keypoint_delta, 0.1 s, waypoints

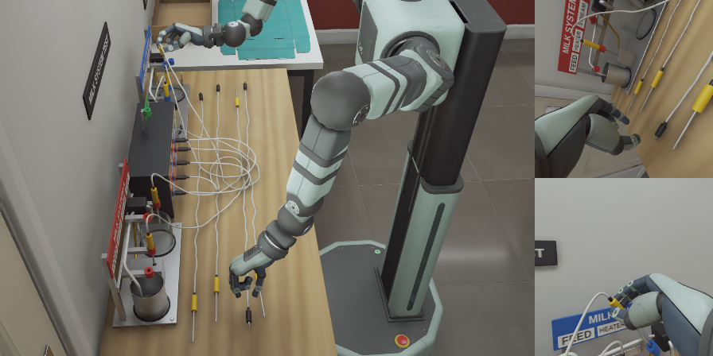R -283 791 1381, -73 37 -58, -69 -44 58, 8, tips 14 30 103, 20 51 105, 5 51 105, -9 36 47. L -35 955 679, 1 94 -33, 100 1 5, 12, tips 13 -22 104, 12 -57 105, 5 -36 62, -8 -34 55. Base. Camera 1039, 1 68 73, 100 -1 0

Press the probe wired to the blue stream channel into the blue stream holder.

R499505504495496504506503495t502512495i499493498m500495498r500500500 L501500500495501498504501499t500500500i500499500m500500500r500500500 B501499500
